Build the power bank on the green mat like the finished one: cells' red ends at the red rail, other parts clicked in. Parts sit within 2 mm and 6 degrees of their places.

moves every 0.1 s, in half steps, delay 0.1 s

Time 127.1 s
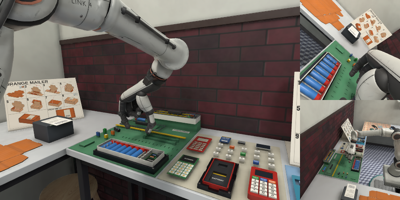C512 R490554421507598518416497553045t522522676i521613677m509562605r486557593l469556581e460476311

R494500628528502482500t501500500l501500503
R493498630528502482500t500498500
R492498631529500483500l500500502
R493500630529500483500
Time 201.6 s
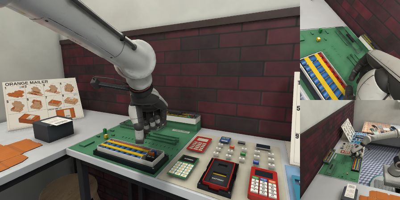C512 R492561400501600496508503600003t524549655i525585657m509562606r486557594l470555584e443468287

R416500594500424504500
R416498594500424504500
R415500593501424503500
R419502586502430504500
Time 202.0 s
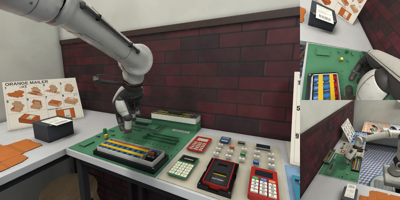C512 R476561419503600495459505591003t524549655i525585657m509562606r486557594l470555584e450471303

R427508577500438504500
R447516556501454503500
R467522534501470503500
R487514513502486504500
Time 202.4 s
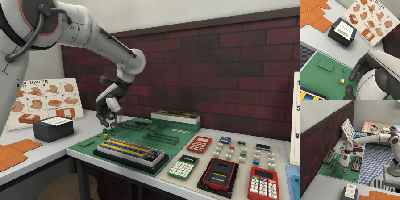C512 R460563436505600497421506561003t524549655i525585657m509562606r486557594l470555584e454482327

hold
hold
hold
R493508489500498500500
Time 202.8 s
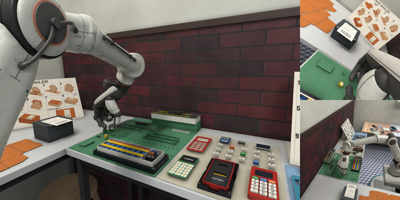C512 R459564437504600498418505558003t524549655i525585657m509562606r486557594l470555584e455483327

R486520480
R489524484500498500500
R495520492
R499512497
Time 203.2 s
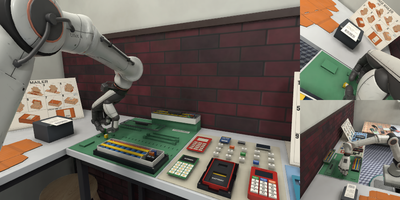C512 R457569435504600498418505557003t524549655i525585657m509562606r486557594l470555584e454482326

hold
hold
Rt500503500i500497500
R499498497t500505500i500495500
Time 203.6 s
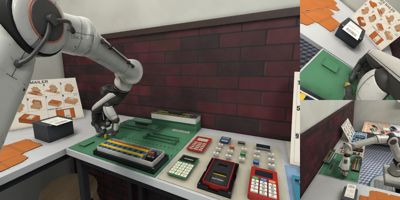C512 R457570435504600497418505557002t524549655i525584657m509562606r486557594l470555584e454482326

Rt500505500i500495500
Rt500504500i501494500
Rt500499500i501494500
Rt500501498i500498498m500500499
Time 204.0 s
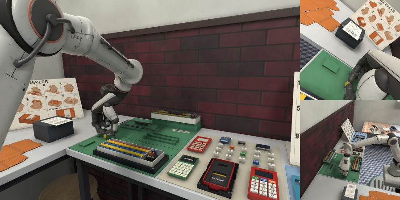C512 R456570435504600498418505557000t524552656i526579658m509562606r486557594l470555584e454482326

Rt501504497i501497497m500500496r500500497l500501498
Rt501507496i501496496m500499495r500500496l501501496
Rt501506497m500500495r500500496
Rt501507497i501494497m500500495r500500496l501501496
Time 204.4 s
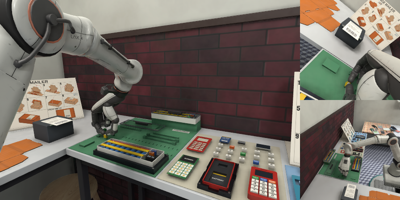C512 R456570435504600497418505557000t524552654i526580657m509561600r486557590l470556581e454482326

Rm500500496r500500496l501501497
Rm500500496r500501496l500501497
Rm500500496r500501496l500501497
Rm500500496r499501496l500501497
